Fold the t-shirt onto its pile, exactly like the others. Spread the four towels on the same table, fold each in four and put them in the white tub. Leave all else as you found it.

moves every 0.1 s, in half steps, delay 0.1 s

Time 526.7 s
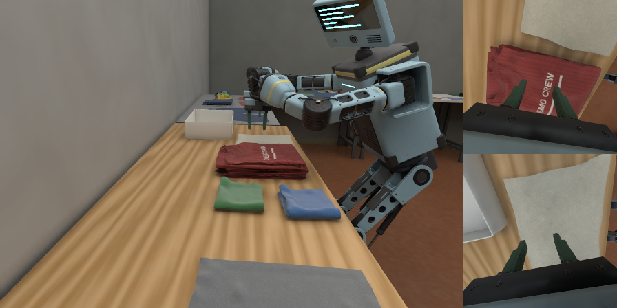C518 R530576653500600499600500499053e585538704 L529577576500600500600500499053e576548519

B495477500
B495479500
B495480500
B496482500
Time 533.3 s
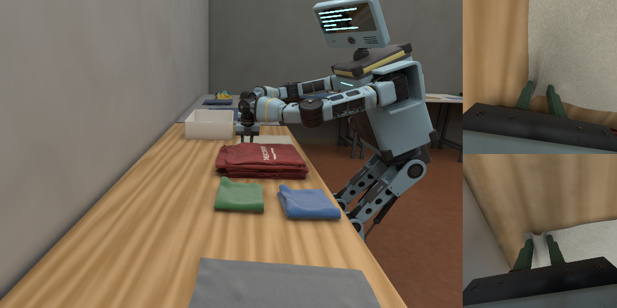C518 R524610683500600500600500499028e591551721 L521612604501600500600499499026e582554557

hold
hold
hold
R503506501500500500490 L504508499499500498490
R509506501 L510508498
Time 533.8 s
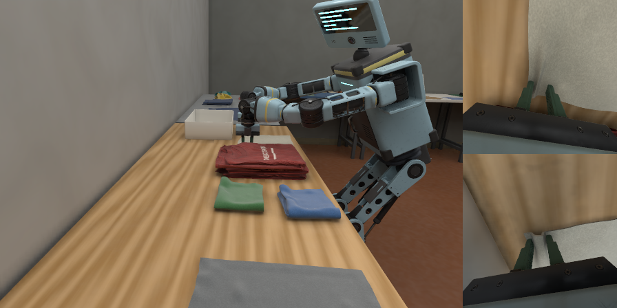C518 R524610683501600500600499499019e591551721 L521612604502600500600498499026e582554557

R510506503499500498497 L510508498
R507506502 L506508500502500499497
L504508499
hold
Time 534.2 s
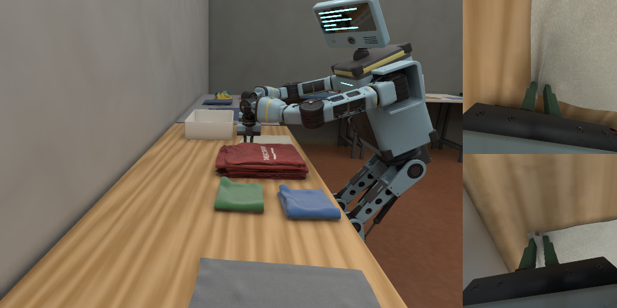C518 R525610683501600499600499499015e591551722 L523612604501600501600499499016e582555555

hold
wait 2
R503508501502500499493 L504508499499498498492
R507506502502500499493 L508508499499498498492
R507506502499500498494 L508508499
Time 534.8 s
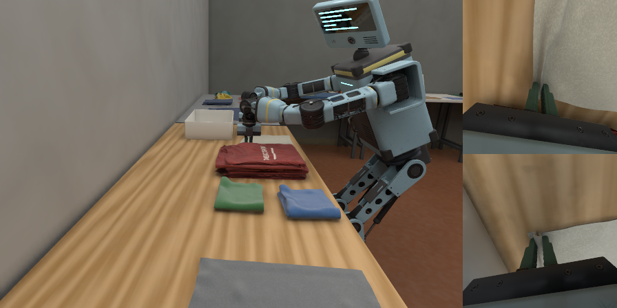C518 R526610683500600500600500499012e591551722 L523612604502600501600498499007e582555555

R504508501499500498494
R503508501500500500494
hold
hold
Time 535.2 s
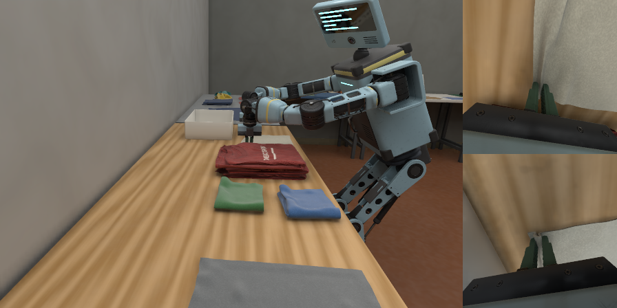C518 R526610683500600499600500499011e592551723 L524612604502600501600498499007e582555554

R501506502
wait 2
R504496501 L504496501498502501500
R506486500 L508484499
R508474499502502499500 L511472500
R514466497 L513464502499500503495
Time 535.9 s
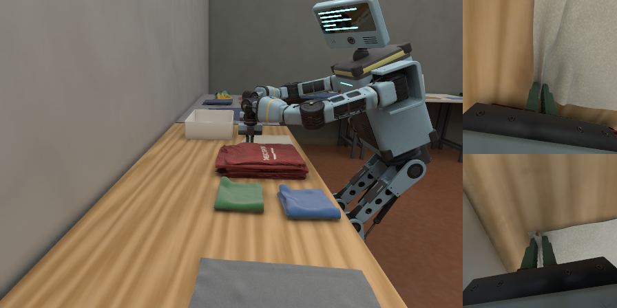C518 R527609683501600500600499499010e592551724 L524610604501600500600499498006e582555553

R521464499501500502500 L520464501499500504500
R525466499500500506500 L525466499500500506500
R532468499501500508500 L532468499501500508500
R536470500499500509500 L535472498499500509500
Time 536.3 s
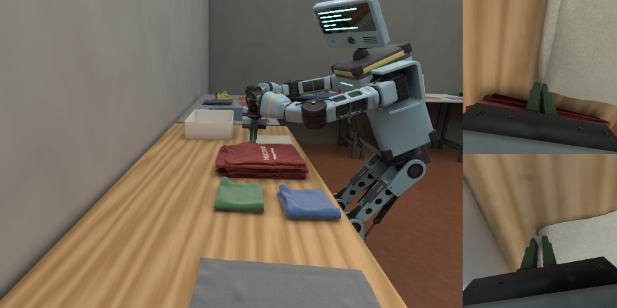C518 R531601682498600501600502498010e594548729 L529602604498600500600502498004e583554548

R540478498500500511500 L540480498500500511500
R540488498500500513500 L540486500501500515500
R540492498500500517500 L540492498501500519500
R542494499499500520500 L540494498499500520500
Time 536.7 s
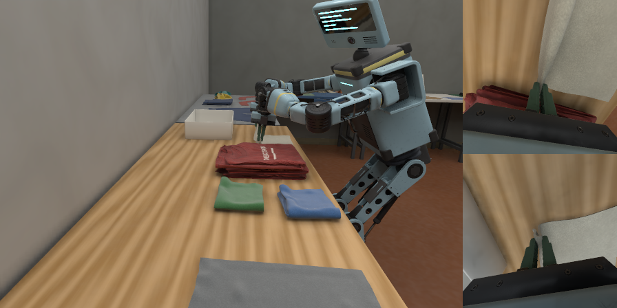C518 R540596682489599501599511498010e599547737 L537597603488599500599512498004e585556540

R544496499499500522500 L542496499499500520500
R542498499501500521500 L542500499499500522500
R542502498501500521500 L542504498500502523500e516508469
R542506498499500522500 L540506498500500523500
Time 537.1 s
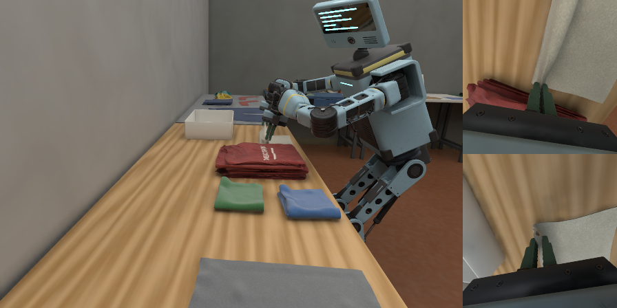C518 R549595682473596501596527498010e607548745 L546596603473596500596527498004e588559533

R542510499499500522500 L540508498499500522500
R540510500501500521500 L540512500499500522500
R540512498501500521500 L538514499501500521500
R539516496501500519500 L538516499501500521500
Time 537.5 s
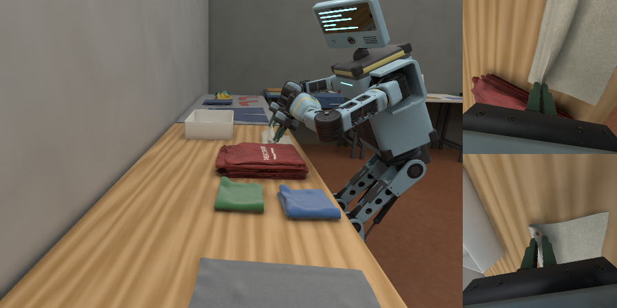C518 R558596682457590501590543498010e615550751 L555598603456590500590544498004e592561528

R538520499500500517500 L535518498500500517500
R536524500499498515500 L533522498499500515500
R532524499500498513500 L530526500500500513500
R527524499502500510500 L528526501500500511500
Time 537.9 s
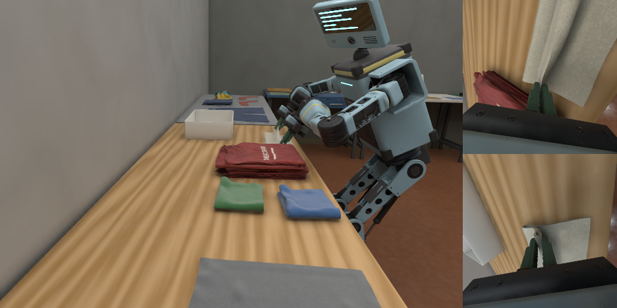C518 R567601681445583501583555498010e621554754 L563602602445583500583555498004e595566525

R521520499501500508500 L521520499499500509500
R515516499500500506500 L513514500500500506500
R508508499 L506508500
hold
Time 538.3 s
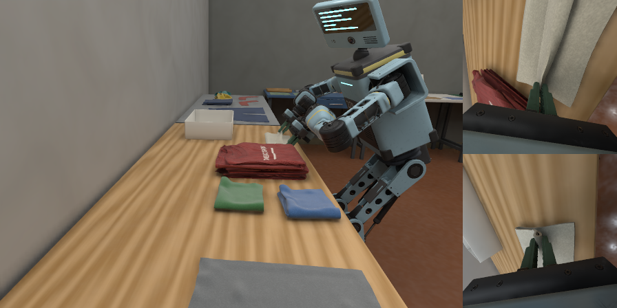C518 R571605681439579501579561499010e624557755 L568606602439579500579561498004e598570525

hold
hold
R490494502500500500540 L489492500501500502540
R481486501500500500540 L479484501501500502540
R478484499500500500540 L477482500500500500540
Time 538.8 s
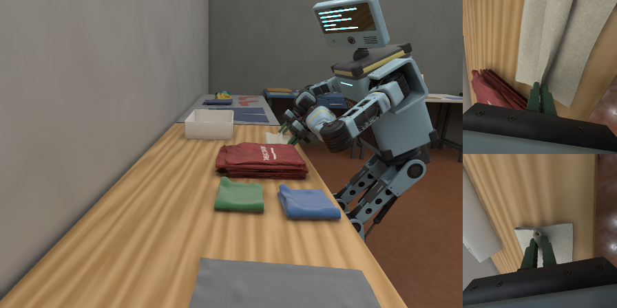C518 R571605681439579501579561499018e624557755 L567606602439579500579561499009e598570525

R481486501500500500532 L478484499500500500540
R485490501 L483488500500500500527
R491492499 L490492502
R496496499
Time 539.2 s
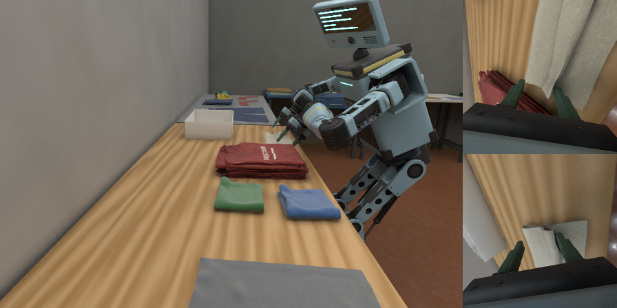C518 R567601681439579501579561498065e623555754 L563602602439579500579561499065e596567525

hold
hold
hold
R499502496499500492500 L501502502500500494500
R497504492500500483500e479490490 L502504506499500485500
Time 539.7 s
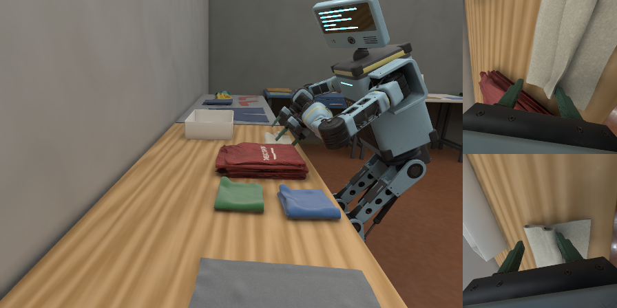C518 R566601681439579501579561499065e622555754 L562602602439579500579561499064e596567525

R496504489501500478500e471488485 L502506510500500477500
R495506485499500473500 L502508512501500472500
R496506482499500468500 L504508516501500468500
R498506482500500466500 L502506518500500466500
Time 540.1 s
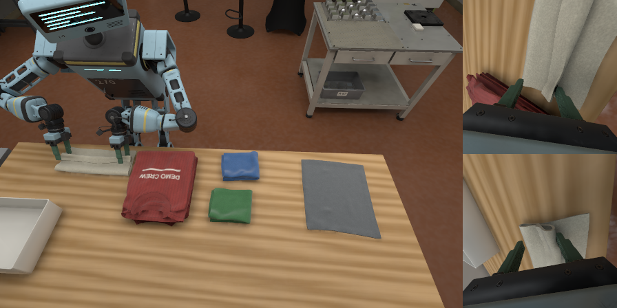C553 R294735422498588453504547588065e224686475 L369736417498588452504548588064e446699446

R521506498534500499500 L479508502534500499500e472492483
R523506499534500499500 L477510503534500499500
R522508502536500499500 L478508504534500499500
R520508503533500497500 L480508504534500499500
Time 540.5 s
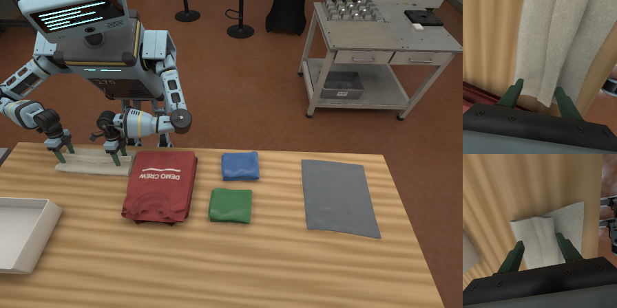C553 R299736421498597477505523597065e230686467 L364738417499597477504523597064e439698443

R517510504532500498500 L483508505532500498500e473488487
R513510506527500498500 L488508507528500500500e481478484
R509506505521500498500 L491506506522500500500e487486490
R506506504515500500500 L495506504515500500500
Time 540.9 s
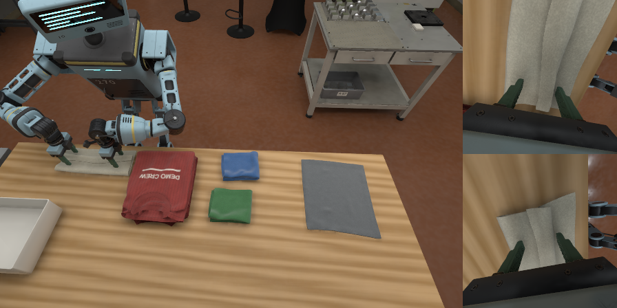C553 R303738422500600501505499600065e237687461 L360740419500600501505499600064e433696440

R503502503509500501500
hold
hold
hold
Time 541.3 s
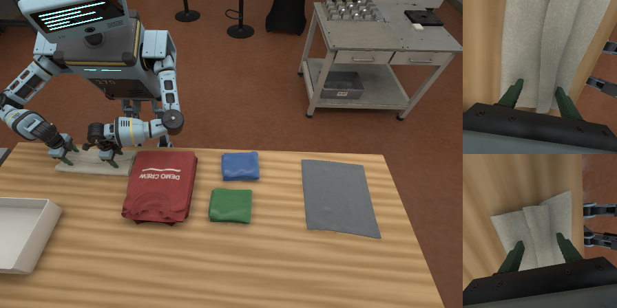C553 R304739423500600509505491599065e239688459 L360740419500600508505492600064e432696439

R499502507 L499500509
R498502516 L500500517502500499500
R499502524 L503502525e510492498
R499502530 L504502531502500499500e516482496
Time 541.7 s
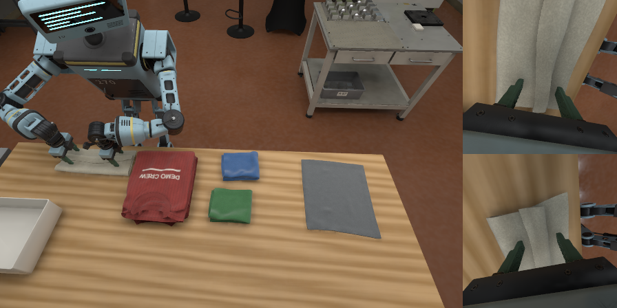C553 R303739425500600509505491599065e238688460 L360741422500600509505491599064e432696440

R499500535502500499500 L503500535e513490499
R498500538 L505498539504500500500
R497500540 L506500541
R497500542502500499500 L507500540502500499500
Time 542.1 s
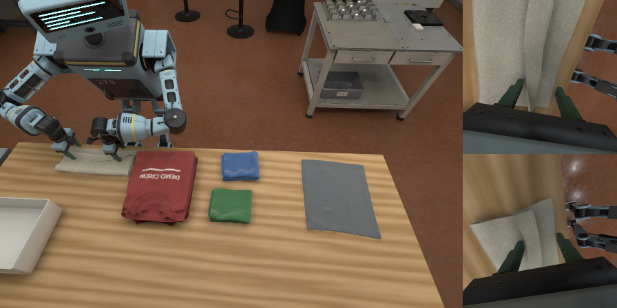C553 R303739433501600510505490599065e235689463 L361740430500599511505489599064e435694440

R495500541 L507500540502500499500
R496498538503500501500 L507500538
R497494529 L506496530e509496501
R497488520500500500500 L506488519e509482494
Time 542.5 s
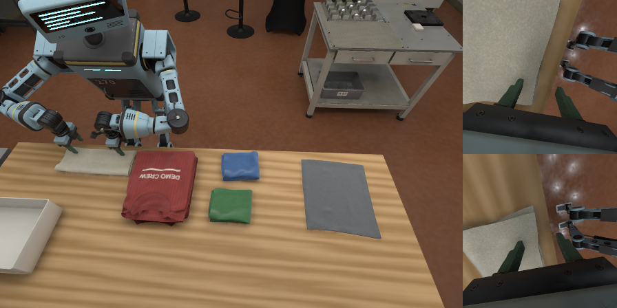C553 R302739442500599511505489599065e232689466 L362740438501599511505489599064e438697441

R497478514497500499500 L503478514498500501500e506472489
R497470510 L502472510496500500500e504472490
R500472504498500501500 L502472506e503474490
R500478500 L501478502e501476491
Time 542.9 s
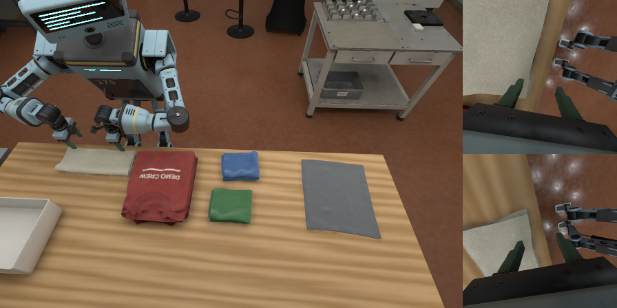C553 R302734445501600509505491599065e230687468 L363735441501600509505491599064e439692440

R500490500498500501500 L502488499500500500500
hold
L500500500
hold
R502498499500498500497 L500500500
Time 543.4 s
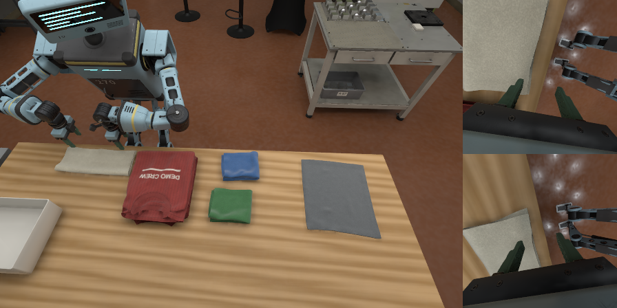C553 R302732445500600508505492600065e230686467 L363733441501600509505491599064e440688439

R511494496500492500500 L507490501
R523490488499484498500 L517480504498500501500
R535484484497478499500 L525472507496500500500
R542482481497472499500 L529466508496500500500e530464499
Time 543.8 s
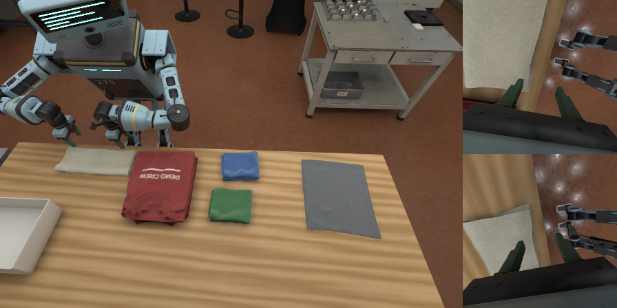C553 R304731443500600508499492600062e232686465 L365731441500600508504492600064e441687439

R548482479497468499500 L535462506e539448500
R551482476496466500500 L539462506496500500500e539458506
R551484476495466498500 L539464506e539472510
R551486477495464498500e544484465 L541464505496500501500
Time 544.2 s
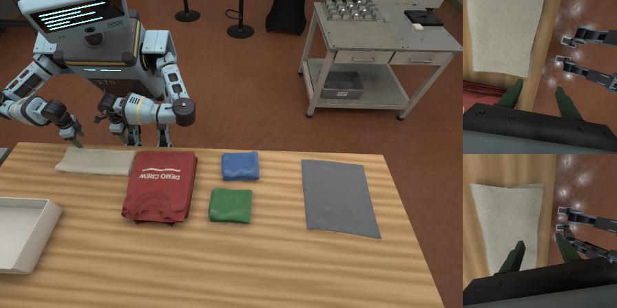C553 R314727439499600505475495597062e241685456 L372723443500600505504495600064e449679439

R552490479495464498500e544474465 L542468503496500500500
R552492479497466499500e542468466 L541470501496500500500
R549496478497466499500e542478470 L542474503497500499500
R549496478497466497500 L544476502497500499500
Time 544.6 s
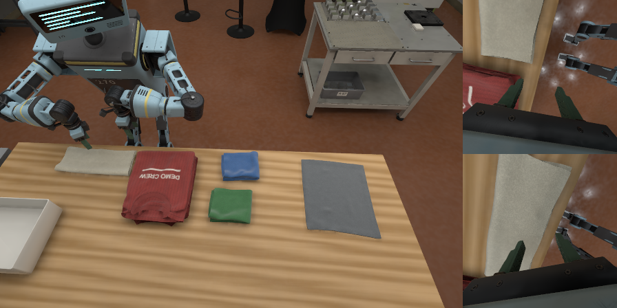C553 R326724434499600502450498587062e251680448 L382715443500600501504499600064e458674443

R548498481497466499500 L546478501
R549502483499464498500 L547480499
R549504483500464500500 L548482496
R548506481500466500500 L548482491500500500500
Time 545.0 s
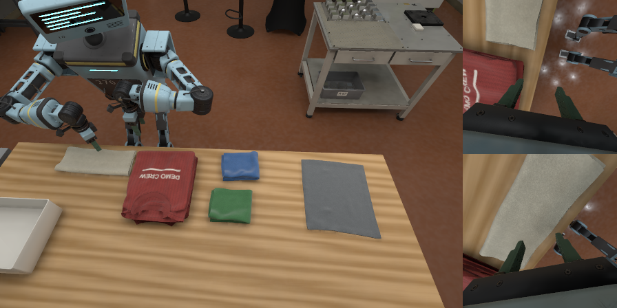C553 R337724429500600501428499570062e261678443 L392710443500600500504500600064e467671449

R548508481499466498500 L551482486
R547510483499464498500 L550482484
R547512483498464501500 L552484484
R547514483498466501500 L553486481
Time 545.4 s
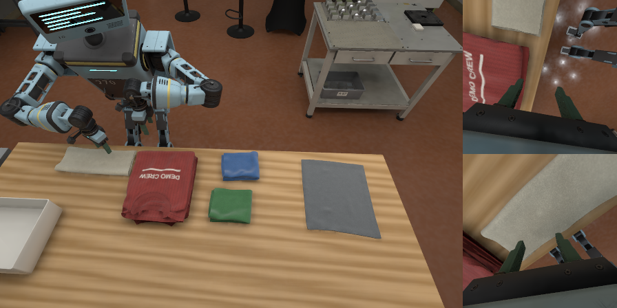C553 R347726425500600501412499548062e272678440 L403706441500600500504500600064e477668457

R547516483499466498500 L554488478
R545518484499466498500 L553490477
R542520487500468500500 L551492477
R539518489500472500500 L546494480
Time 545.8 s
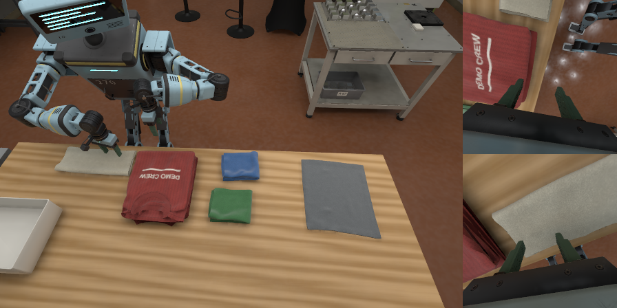C553 R358729421500600500403500523062e283678438 L415704436500600500505500600064e484666466

R530516490500478500500 L536498483
R519512493499484498500 L525500488
R509506496 L512500493
hold
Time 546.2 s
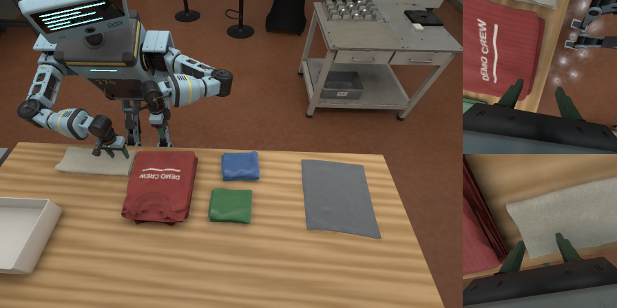C553 R365733419500600501400500505062e290679438 L423703432500600500504500600064e487666471

L500498500
Le503494503
hold
hold
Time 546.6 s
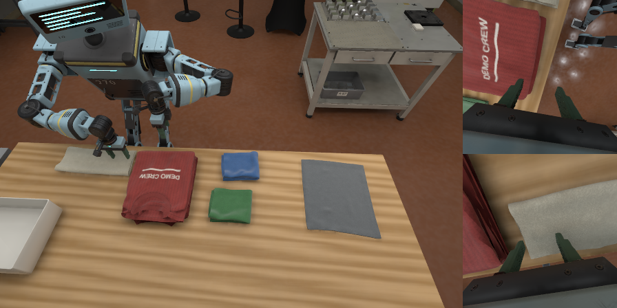C553 R365733419500600500400500504062e290679438 L424703432500600500504500600064e487665472

R500510500
R499520498499500503500
R501530497
R501536497
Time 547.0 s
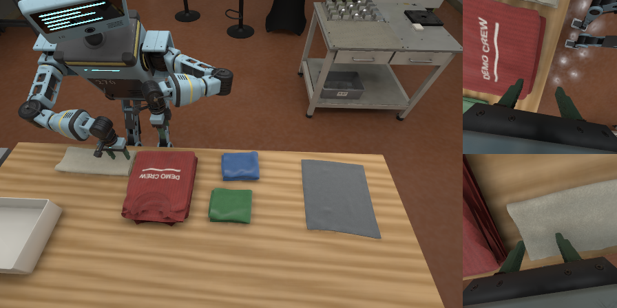C553 R365735419499600500400499505062e291680438 L424703432500600500504500600064e487665472

R499532498
R499520498
R499510498
hold
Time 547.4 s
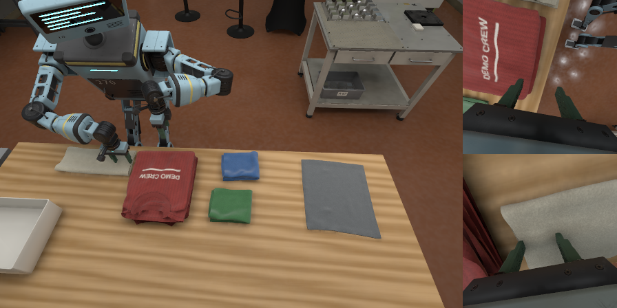C553 R365741418499600500400499504062e291683439 L424703432500600500504500600064e487665472

R499502498501500502500
hold
R500500500
hold
